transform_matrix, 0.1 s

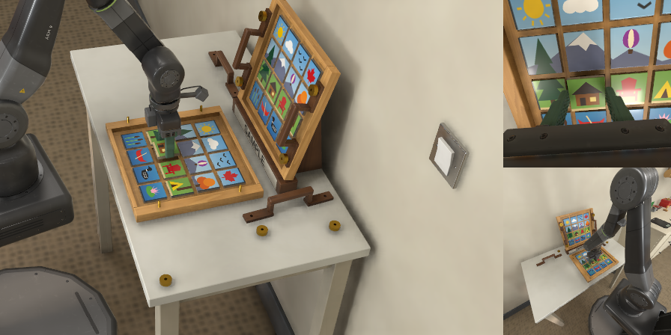R 428 -66 861, 4 3 -100, -20 -98 -4, 53. Base. Camera -175 -1270 2019, 43 60 -67, 85 -52 8
matrix: 0.979 -0.202 0.041 0.428 -0.203 -0.979 0.028 -0.066 0.035 -0.036 -0.999 0.861; gripper: 0.053
base: 0.000 0.000 0.000

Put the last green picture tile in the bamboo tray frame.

matrix: 0.979 -0.202 0.041 0.427 -0.203 -0.979 0.029 -0.065 0.034 -0.036 -0.999 0.853; gripper: 0.043
